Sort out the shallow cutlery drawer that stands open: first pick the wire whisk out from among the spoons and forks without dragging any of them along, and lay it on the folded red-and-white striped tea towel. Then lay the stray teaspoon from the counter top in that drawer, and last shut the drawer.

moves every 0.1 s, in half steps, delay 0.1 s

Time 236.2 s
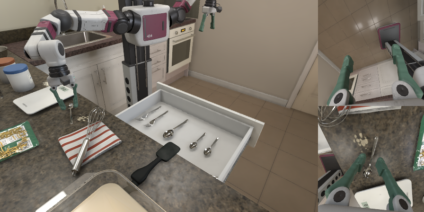C534 R413607404508598481407501464028e395538471 L577566559500600500424500435100e574501618

hold
R500498500
hold
R496506498
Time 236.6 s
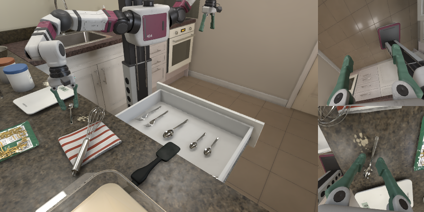C534 R413607404508598481407501464028e395538471 L577566559500600500424500435100e574501618

R490524492500498500500
R488538490500496500500
R492538492
R496530498500500502472
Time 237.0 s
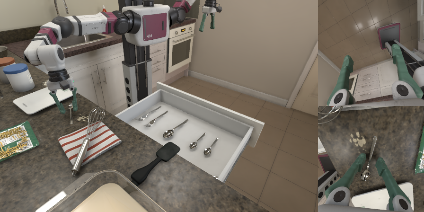C534 R411613403509598481407501462028e394549470 L577566559500600500424500435100e574501618

R500516500
R502508502
hold
hold
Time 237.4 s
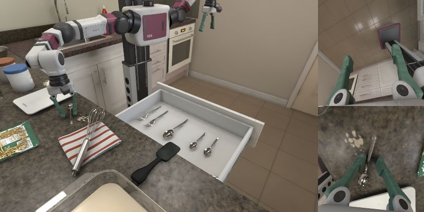C534 R411615403508598481407500463026e394551470 L577566559500600500424500435100e574501618

hold
hold
hold
R498490498
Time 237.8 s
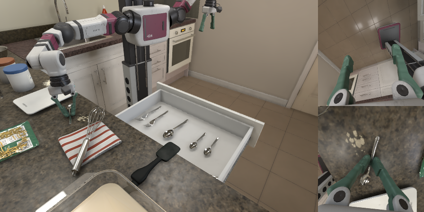C534 R411615403508598481407500463006e394551470 L578566559500600500424500435100e574501618

R498472500
R500456500
R502454502
R502470502
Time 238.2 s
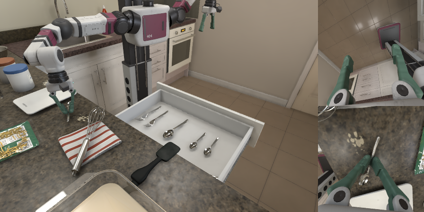C534 R411610403508598481407500463005e394545471 L577566559500600500424500435100e574501618

hold
hold
hold
hold
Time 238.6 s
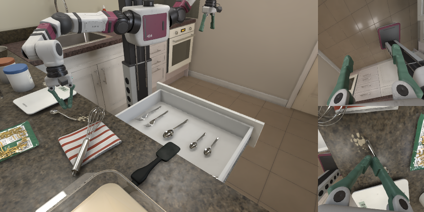C534 R411606403508598481407500463000e395541471 L577566559500600500424500435100e574501618

hold
R498500500500488500528
R494502500500476500500
R492502498500468500500
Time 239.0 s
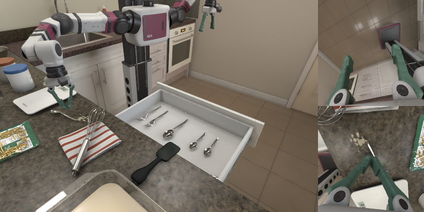C534 R411607403509598482410500457000e394543470 L577566559500600500424500435100e574501618

R490504496500464500500
R490504496500462500500
R492502498500462500500
R492502498500464500500
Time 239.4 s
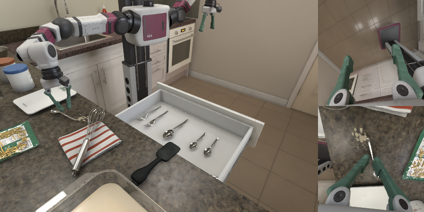C534 R408607402514598485425500434018e395548469 L577566559500600500424500435100e574501618

R492504498500464500500
R490504498500464500500
R490504498500464500500
R492502500500468500500
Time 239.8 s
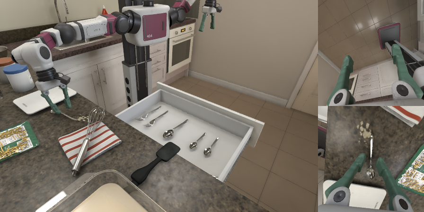C534 R406608402518598489446500416028e398553467 L577566559500600500424500435100e574501618

R496502500500476500500
R498500500500486500500
hold
hold
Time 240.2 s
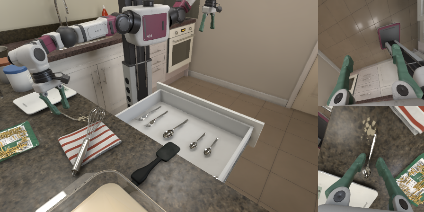C534 R406608402520598492459501409028e399554465 L577566559500600500424500435100e574501618

R500518496498500502500
R502534492
R502532494
R500524498500500500472
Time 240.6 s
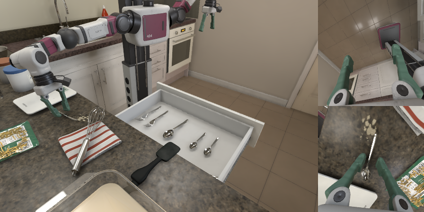C534 R406613401519598491460500409028e400557465 L577566559500600500424500435100e574501618

R500516500
R500508500
R500510500
hold
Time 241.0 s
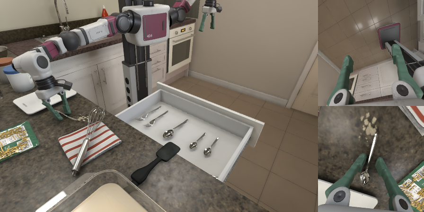C534 R406615401519598491460500409021e401559464 L578566559500600500424500435100e574501618

hold
hold
hold
hold
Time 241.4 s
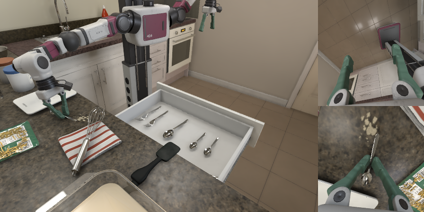C534 R406615401519598492460500409005e401559464 L577566559500600500424500435100e574501618

R498490498
R500474500
R500458500
R500454502
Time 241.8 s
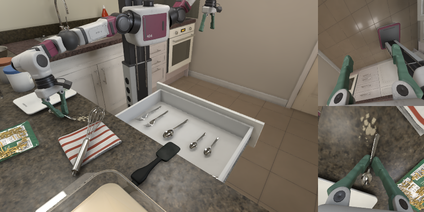C534 R406612401519598491460500409005e399555465 L577566559500600500424500435100e574501618

R502468502
hold
hold
hold
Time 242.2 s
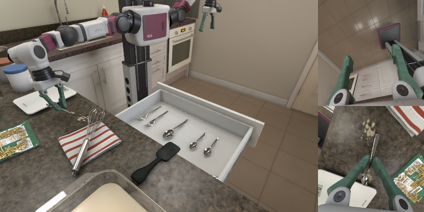C534 R406606401519598491460500409005e399553465 L577566559500600500424500435100e574501618

hold
hold
R508496516502492502500
R518494532506484502500
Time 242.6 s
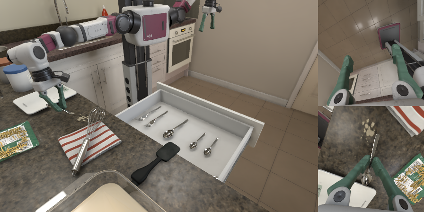C534 R406607401519598492460500408005e399552466 L577566559500600500424500435100e574501618

R526494546510476502500
R537494554512470502500
R555496557512466502500
R573496553512464500500
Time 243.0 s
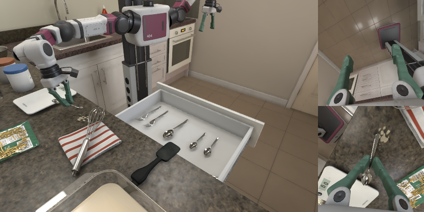C534 R413606411517599502479505402005e395546469 L577566559500600500424500435100e574501618

R588496547508466500500
R596496539504468498500
R600498533502468496500
R604502531500470494500
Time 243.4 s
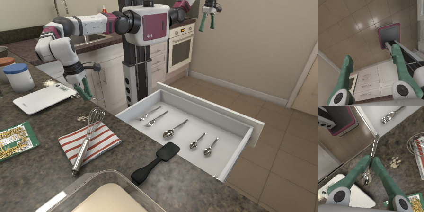C534 R430605420515598510501510400005e396546468 L577566559500600500424500435100e574501618

R604510527498472494500
R602516525496472494500
R600526521496472494500
R598536519496474492500
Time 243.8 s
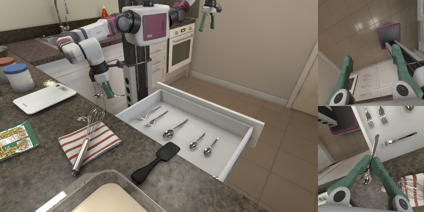C534 R452607426516598512523508403005e403560463 L577566559500600500424500435100e574501618

R596544517496474492500
R592548515496474494500
R590552511496474494500
R590556511496476494500
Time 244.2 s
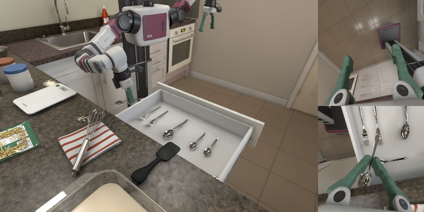C534 R476618431518598513545503411005e423583459 L577566559500600500424500435100e574501618

R588558513496476494500
R586558513496476496500
R586558513496474498500
R584558515496474500500
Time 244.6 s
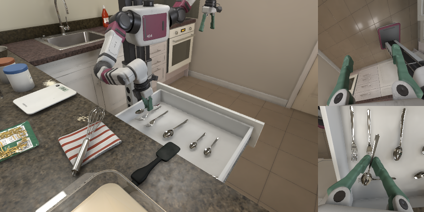C534 R495631433519597514561500421005e442595461 L577566559500600500424500435100e574501618

R576556515496478502500
R564556513498480502500
R546556508498484502500
R528552504498490500500
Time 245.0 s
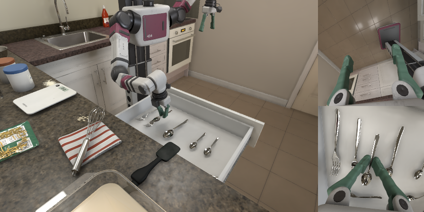C534 R511644436514598516574500433005e458600465 L578566559500600500424500435100e574501618

R510540502498494500500
R500526502498498500516
R498516500
R500510500
